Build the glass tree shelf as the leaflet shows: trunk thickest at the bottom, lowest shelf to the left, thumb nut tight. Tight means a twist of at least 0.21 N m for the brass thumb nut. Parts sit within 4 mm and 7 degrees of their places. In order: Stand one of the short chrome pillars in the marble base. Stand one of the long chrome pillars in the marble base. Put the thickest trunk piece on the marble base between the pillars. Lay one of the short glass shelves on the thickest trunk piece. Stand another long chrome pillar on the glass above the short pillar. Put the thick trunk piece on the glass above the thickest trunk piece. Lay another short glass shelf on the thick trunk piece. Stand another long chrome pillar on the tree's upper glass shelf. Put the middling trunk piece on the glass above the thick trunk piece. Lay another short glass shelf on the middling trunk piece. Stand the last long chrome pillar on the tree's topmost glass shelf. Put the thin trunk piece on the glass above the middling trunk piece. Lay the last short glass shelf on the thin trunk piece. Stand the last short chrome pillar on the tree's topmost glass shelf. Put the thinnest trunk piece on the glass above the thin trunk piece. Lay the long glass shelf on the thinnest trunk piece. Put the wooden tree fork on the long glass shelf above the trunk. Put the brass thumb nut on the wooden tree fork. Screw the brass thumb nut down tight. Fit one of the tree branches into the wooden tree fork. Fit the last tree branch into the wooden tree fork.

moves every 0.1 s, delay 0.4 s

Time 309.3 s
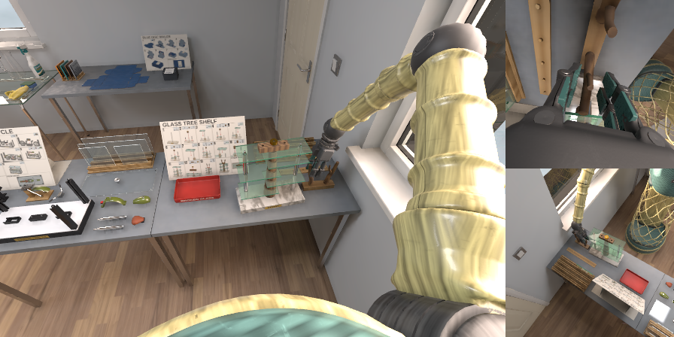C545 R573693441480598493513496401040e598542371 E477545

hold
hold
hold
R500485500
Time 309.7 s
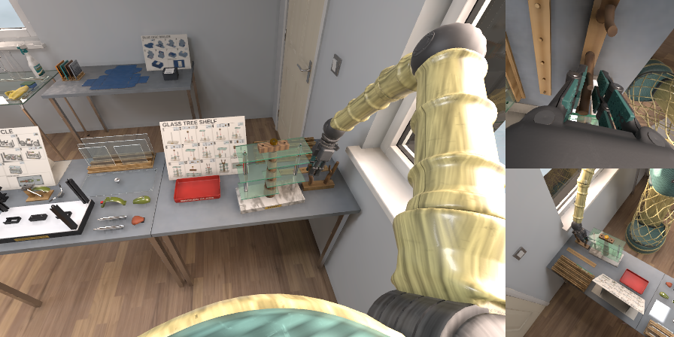C545 R573693441480598493513496401016e598542371 E477545

R500469500
R498454504501500499500
R496447510502501498500e490463490
R494445518502501496500
R493448525503502496500
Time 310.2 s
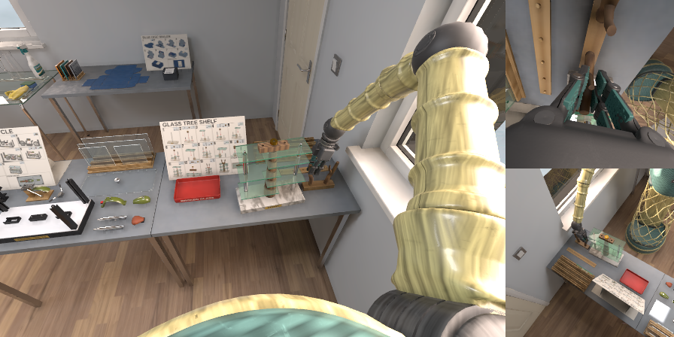C545 R573691441480598493513496401014e598540370 E477545

R492450527504502496500
R489450525504502497500
R483450519
R475450513
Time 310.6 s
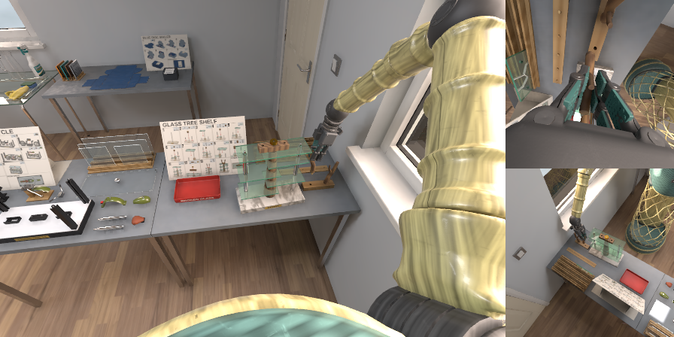C545 R572670446483598496511498401014e595526366 E477545

R467453505500500501500
R462458498499499503500
R458462492498498505500
R456464489497497507500
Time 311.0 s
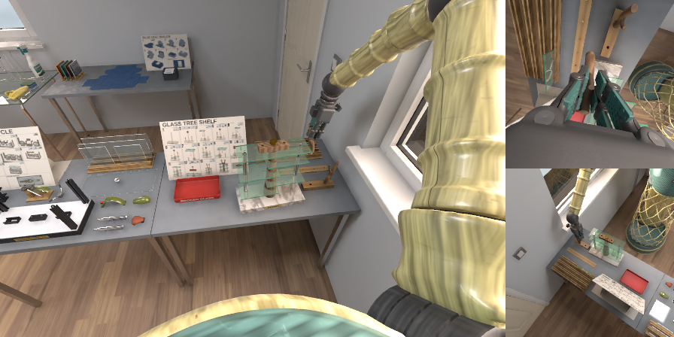C545 R567649456486599502509503400014e588514363 E477545

R456465488497497507500
R455465488497497507500
R455466487497497507500
R455466485497497507500
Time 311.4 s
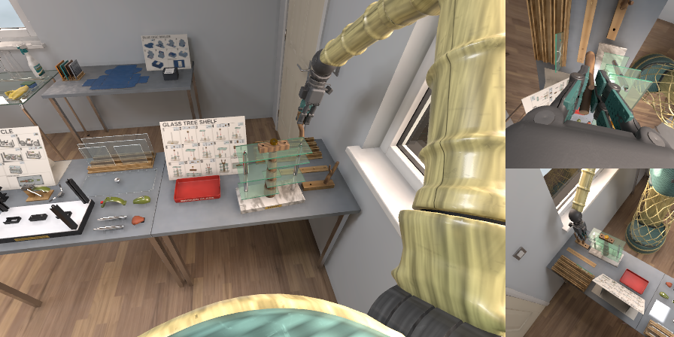C545 R551631456483599500510502401014e583505359 E477545

R457468478497497505500e490483489
R461472471498497502500
R467478463499497498500
R474484457500498495500
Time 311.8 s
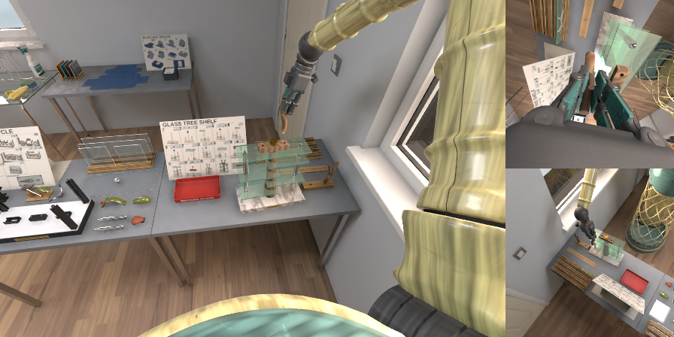C545 R532616451473596496514499401014e581499355 E477545

R480489458500498494500
R485493464500498494500
R490501475499499495500
R494508485499499497500
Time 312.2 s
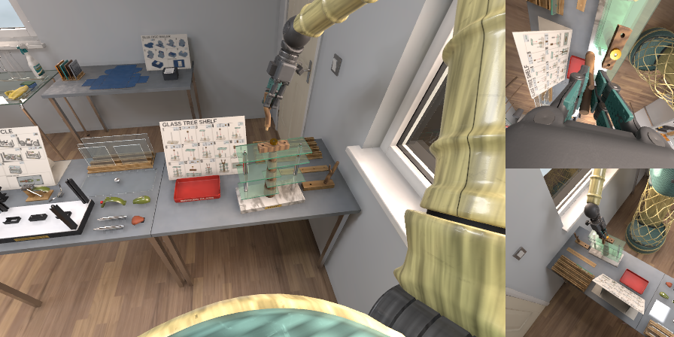C545 R516604440471595492518497402014e575489348 E477545

R498509493500500498500
R500506498500500499500
R500502499
hold
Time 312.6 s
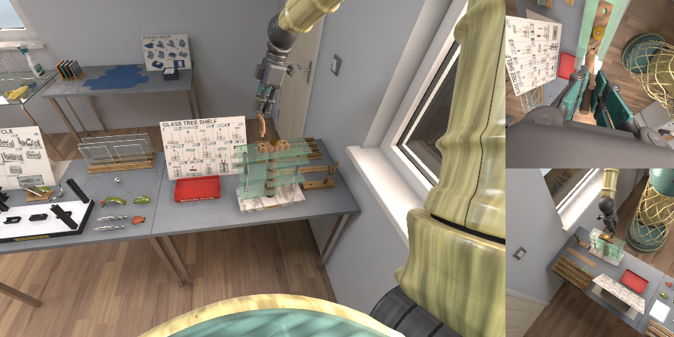C545 R509602425479598492520496402014e568479340 E477545

hold
hold
R500500500
hold
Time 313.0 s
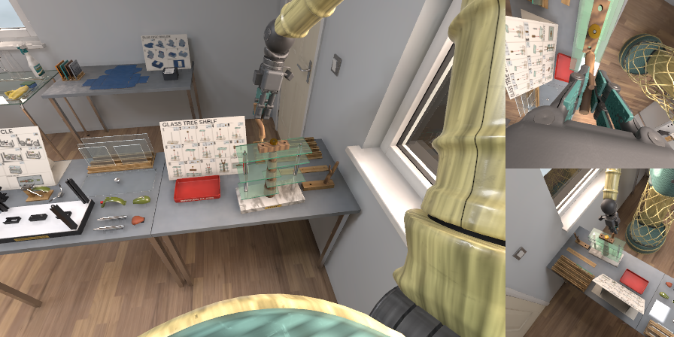C545 R508604423481598492520495402014e566479340 E477545

R500500500
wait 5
R501505501
R502511503500499500500
R502513503
R501510502
R500507499
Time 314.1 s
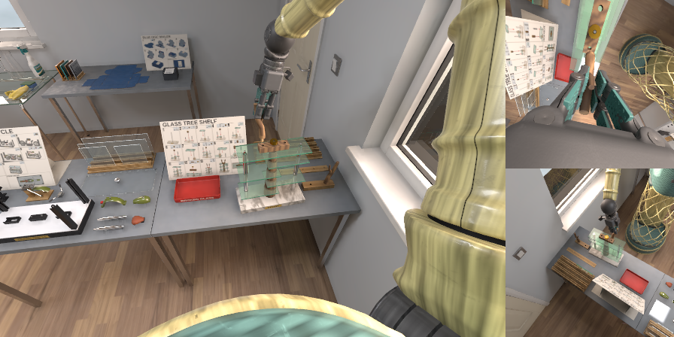C545 R509605423481598492520496402014e566479340 E477545

R500506498
R499507499
R500510500
R500511500
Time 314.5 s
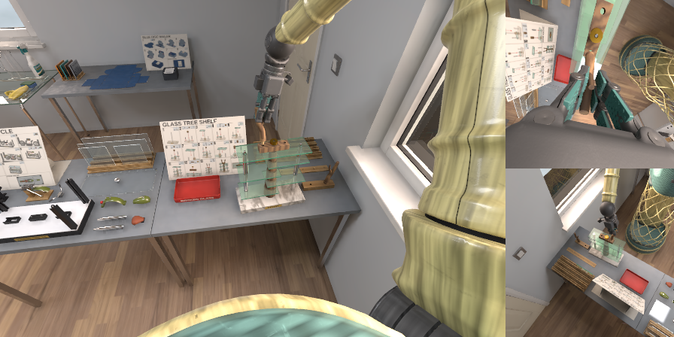C545 R509609424481598491521495402014e566481342 E477545

R500510500
hold
R499501499
hold
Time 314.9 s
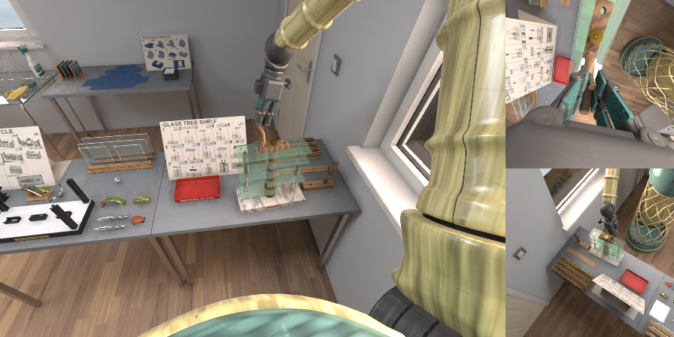C545 R510613424481598491521496402014e566483344 E477545

hold
R500500499499500500521
hold
hold
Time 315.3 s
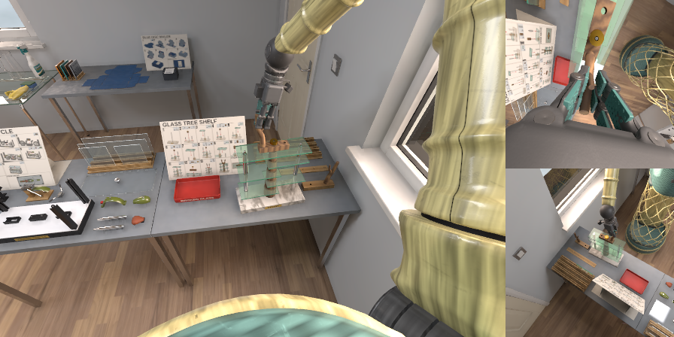C545 R509616424481598491521496402014e566484346 E477545

hold
R499497500
R499486500
R500471500
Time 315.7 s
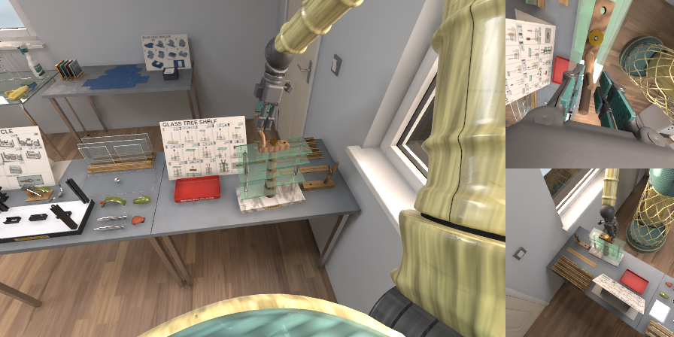C545 R510616424481598491521495402036e566484346 E477545

R500457503500501500500
R501453509500504499500e497484484
R504471527500510499500e488497499
R506494546499516498500
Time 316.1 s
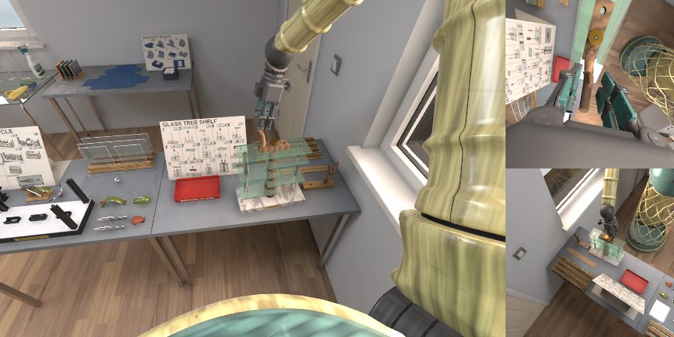C545 R510614424481598491521495402035e566483345 E477545

R507509556498519498500
R509512558499519498500
R509511554500519498500
R508508552500520498500
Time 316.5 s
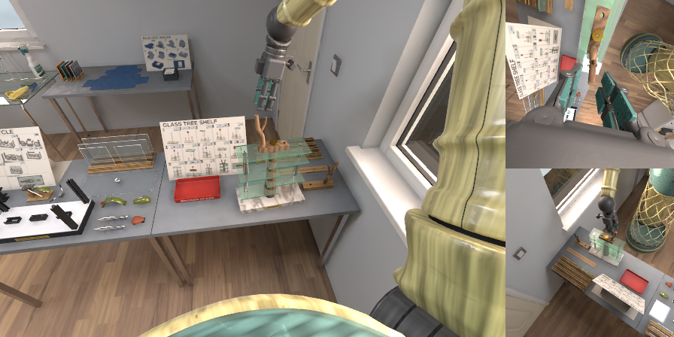C545 R511597430481598493514495401035e565479341 E477545

R507509553500520498500
R508511556500520498500
R509512556500520498500
R511512555501520498500
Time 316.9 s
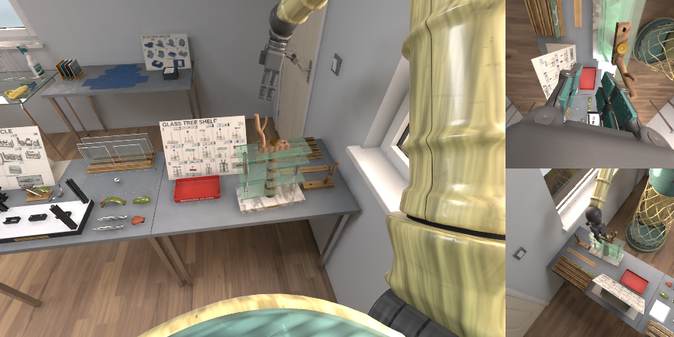C545 R514601453482598495486492401035e556489352 E477545

R514512552501522498500
R518514550501524497500
R524517546501526497500
R530520541501528497500
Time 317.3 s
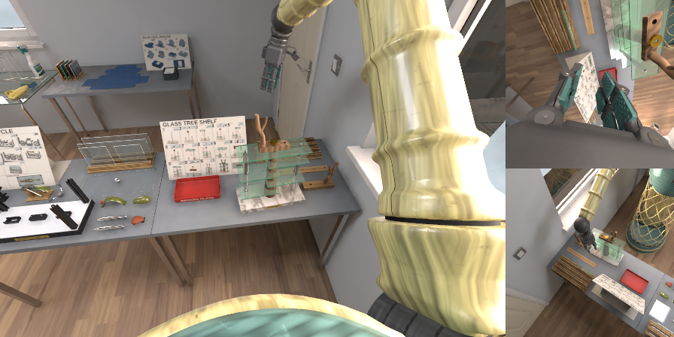C545 R518604476484599498458492410035e548506365 E477545

R535520533501528496500
R538521525501527496500
R541522518502528496500
R547523513502529495500
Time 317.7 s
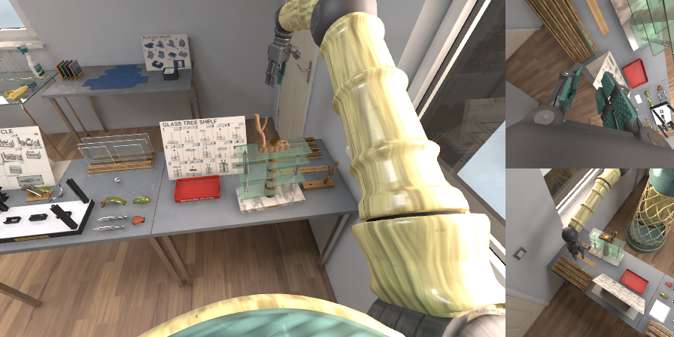C545 R526610497488599503429494429035e543531377 E477545

R550523507502529495500
R552525501502529495500
R550524496502529496500
R549525490502529496503
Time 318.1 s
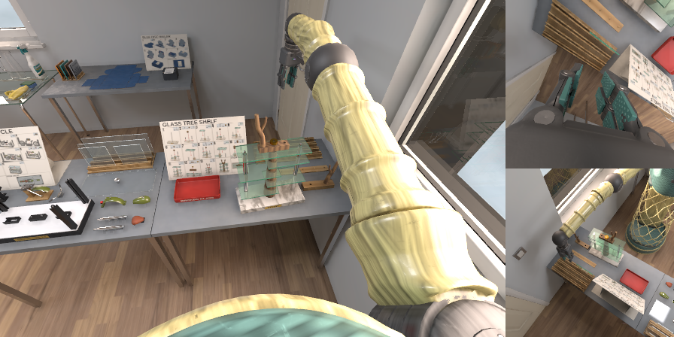C545 R542619508496600507407498464035e546556384 E477545

R546526483502530496500
R542527477502530496500
R537527470503530497500
R531527464503529497500
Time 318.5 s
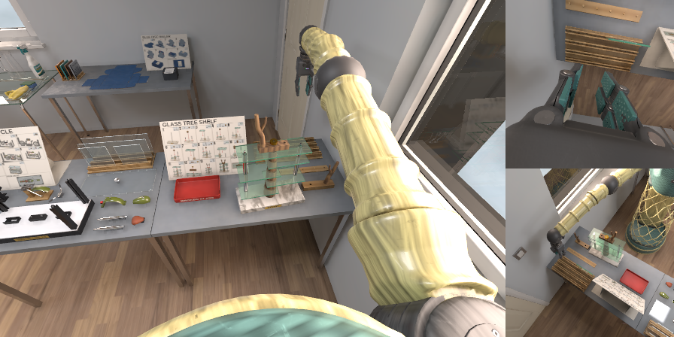C545 R563629509505599509400505506035e553561384 E477545

R524526458503527498500
R518526454503526499500e485469492
R513525451503524499500
R508524450503522500500
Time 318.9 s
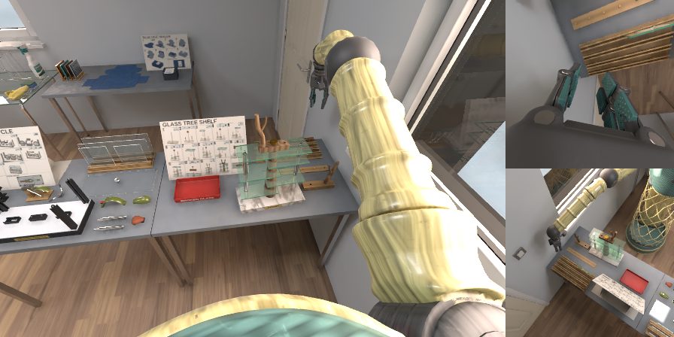C545 R581641501514599508413508548038e556549382 E477545

R506523450503521500500
R506523450504521500500
R505523450503520500500
R504522452503519500500
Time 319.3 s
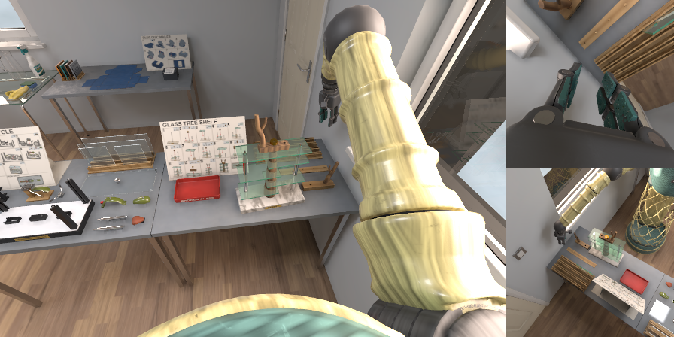C545 R590653482518598507438506578038e551535379 E477545

R503522459502517500500
R503522467502514500500
R503521477501509500500
R501520487500505500500
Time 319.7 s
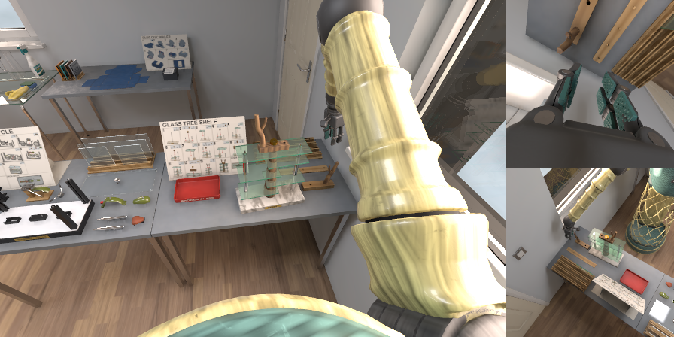C545 R593664461519598507465500594038e545526375 E477545

R500515495
R500509498
R500503500
R499500499
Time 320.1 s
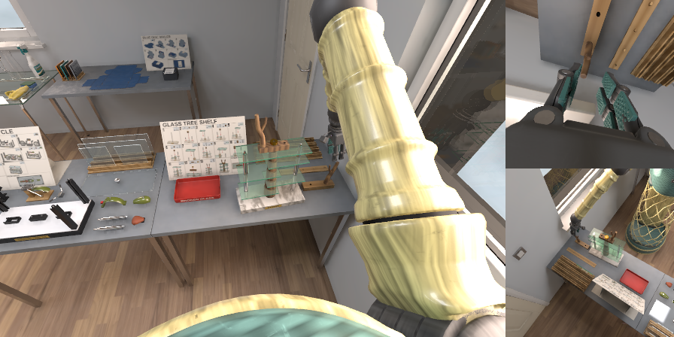C545 R595673447521598507485496599038e542526375 E477545

hold
hold
hold
hold
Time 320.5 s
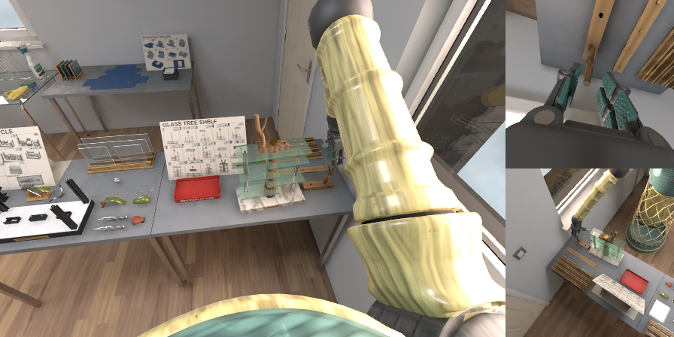C545 R595678445521598506486497599038e542529376 E477545

hold
hold
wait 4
R500511500
R500523500
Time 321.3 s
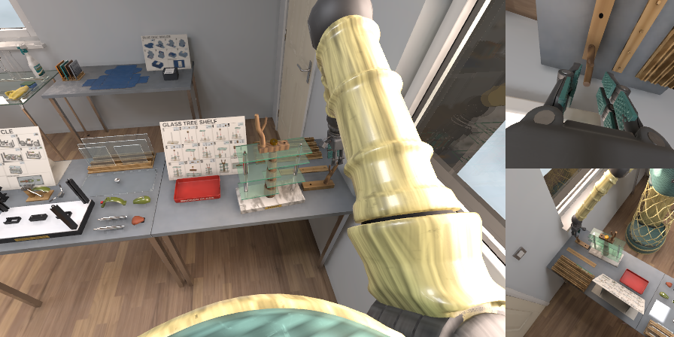C545 R595678445521598506486497599038e542529376 E477545

R500531500
R499530500
R499523499
R499512499501500500500
R499504499
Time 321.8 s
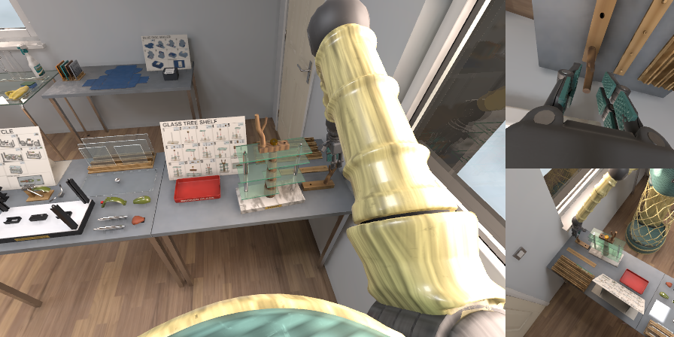C545 R595684446521598506486497599038e542533378 E477545

hold
hold
R499500500500500500462
hold
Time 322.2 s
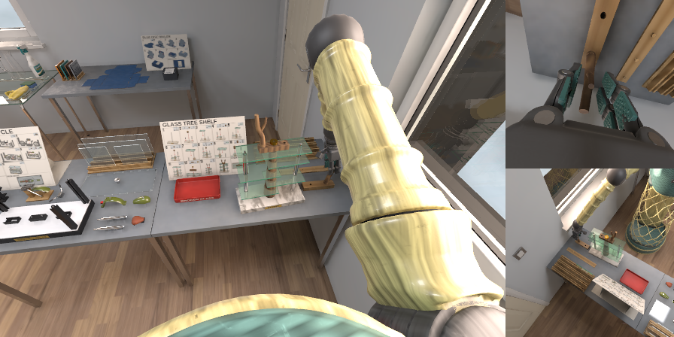C545 R595693445521598506486497599038e543540380 E477545

hold
hold
R500499499
hold
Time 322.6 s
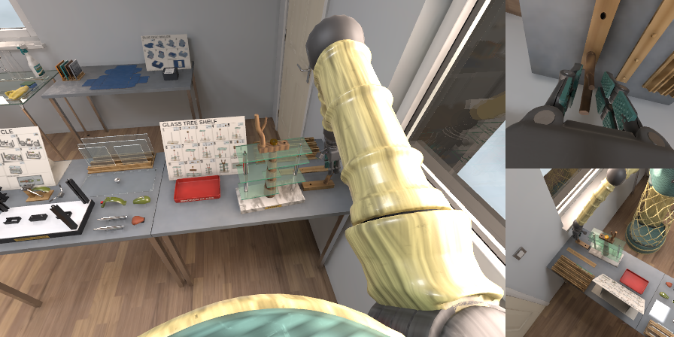C545 R595694445521598506486496599026e543541380 E477545

hold
R500485499
R499470499500500500500
R496455498
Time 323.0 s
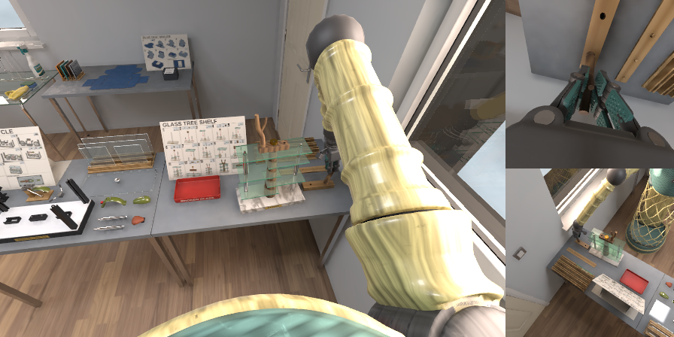C545 R595693445521598507486496599014e544541380 E477545

R492449497500500500500
R486446497501499500500
R482448496501498500500
R480449495501498500500
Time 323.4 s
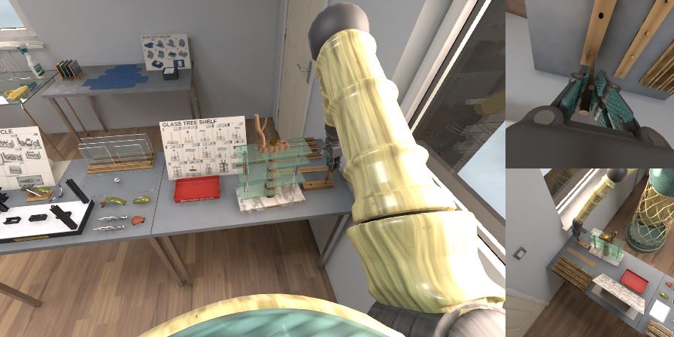C545 R594685445520598507486496599014e543535378 E477545

R479449494501499501500
R478449494501499501500
R478449495501498500500
R479449495501498500500
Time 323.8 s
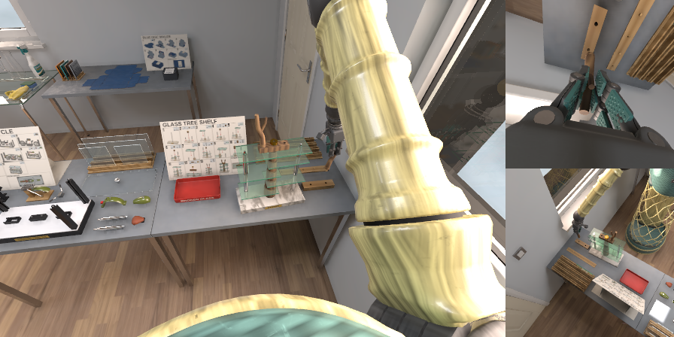C545 R589663444520598509484494599014e538518371 E477545

R479449495501499501500
R478450494501499500500
R477451492500499499500
R473454488499500496500
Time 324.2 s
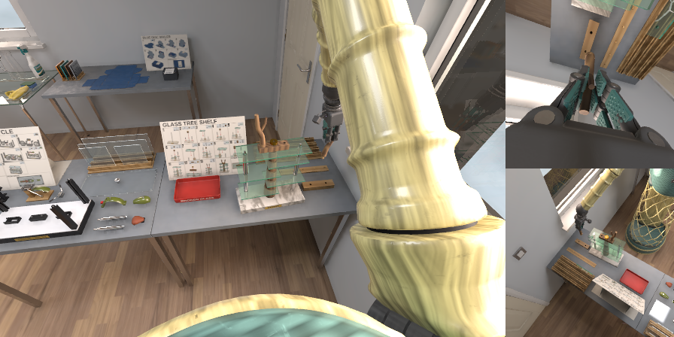C545 R580641442519597512482491598014e531501360 E477545

R468459483498502494500
R461466483497501495500
R455473487497500497500
R453480492497500500500
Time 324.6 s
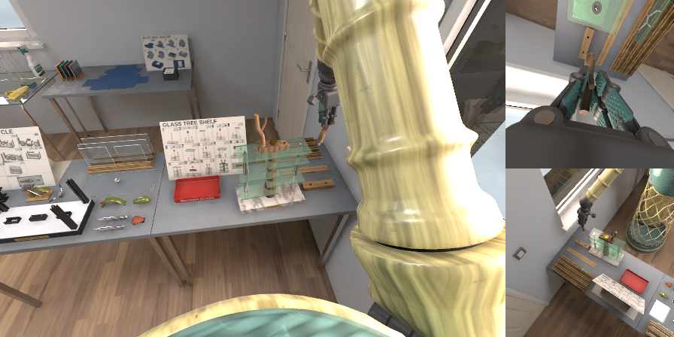C545 R570620439519597514481490598014e523488347 E477545

R454486495497499502500
R458489497498498503500
R464492497499498503500
R474498498499499503500
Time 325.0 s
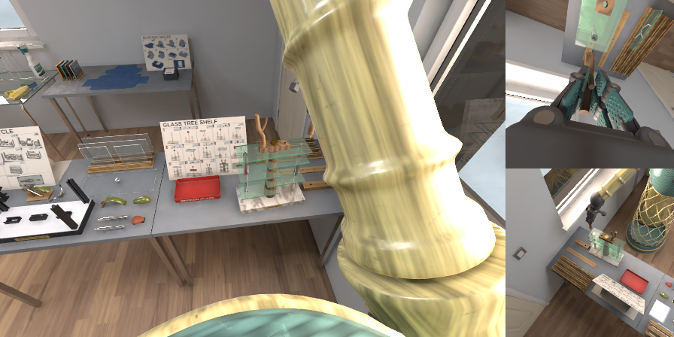C545 R553606433526596511481494598014e505483335 E477545

R484505498
R492508499
R497507500
hold
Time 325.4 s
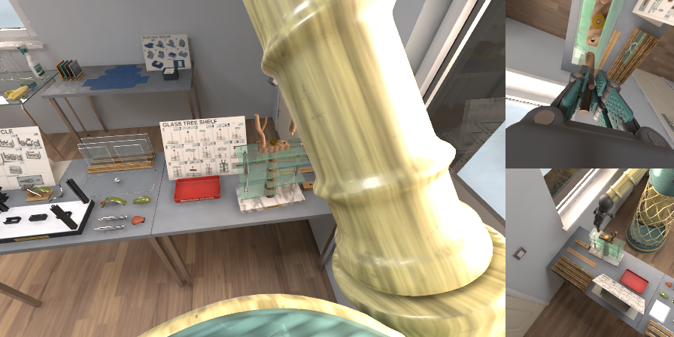C545 R537602431522597509479496598014e496482328 E477545

hold
R500499499
hold
hold
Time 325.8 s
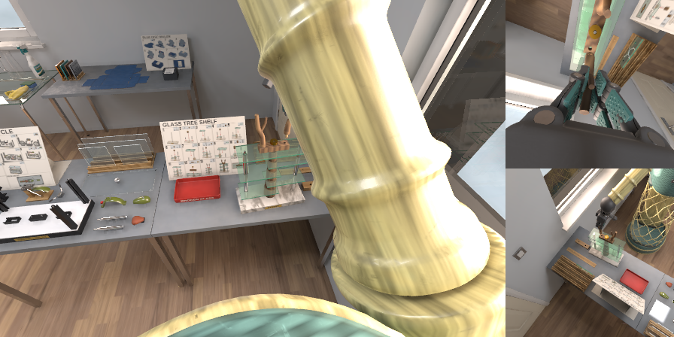C545 R533605431521597508479496598014e495483328 E477545

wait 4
R499505498500499501500
R498510497500499502500
R498511498
R499510499500500501500
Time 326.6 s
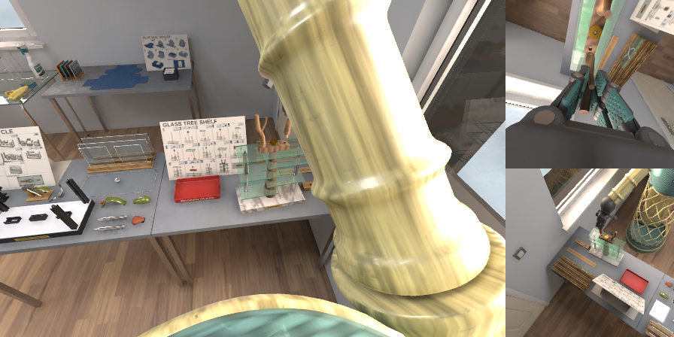C545 R534605431521597508479496598014e495483328 E477545

R500508499
R500507499
R500507499
R500509499
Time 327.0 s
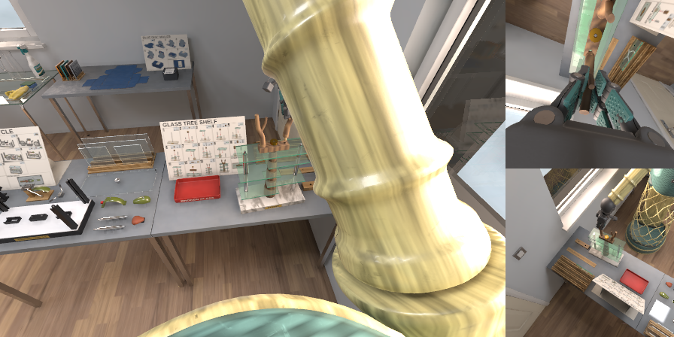C545 R533608430519598508478496598014e496483329 E477545

R500510499
R500510500
R500506500
hold
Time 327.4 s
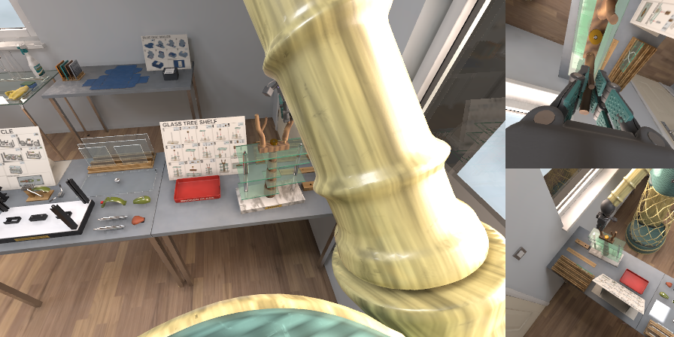C545 R533612430518598509478495598014e497484331 E477545

hold
R499499499500500500521
hold
hold
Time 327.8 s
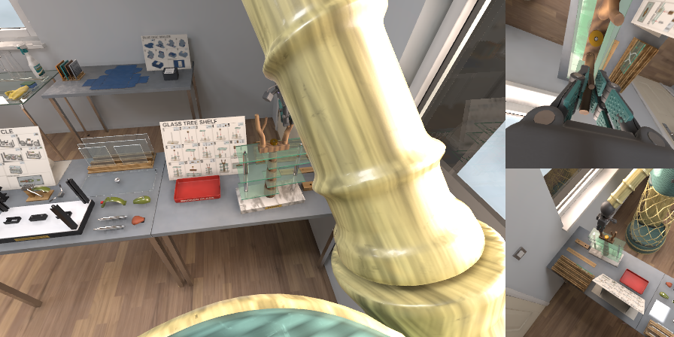C545 R533616430518598509478496598014e497486332 E477545

R500500500
R500498500
R500486500
R500470499
